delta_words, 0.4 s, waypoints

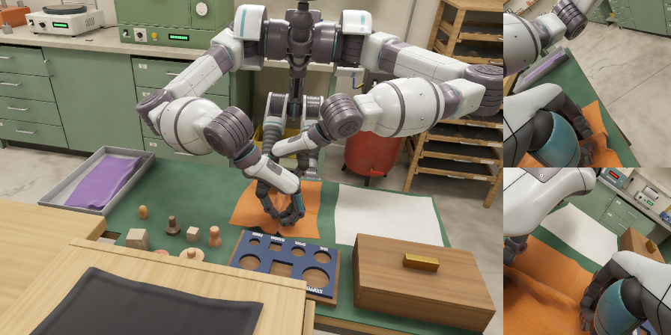R 78 559 682, 0 100 0, 97 0 -24, 2, tips 24 53 146, 30 73 151, 6 79 151. L 113 558 831, -1 100 0, 97 1 -24, 5, tips 23 -51 147, 30 -72 151, 6 -82 152. Camera 576, 1 53 85, 100 -3 0

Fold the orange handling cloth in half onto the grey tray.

R down 3 tipaway 0 open 8t499491505i500500502m500498502 L right 1 down 3 tipaway 0 open 10t499510505i500497503m500502501
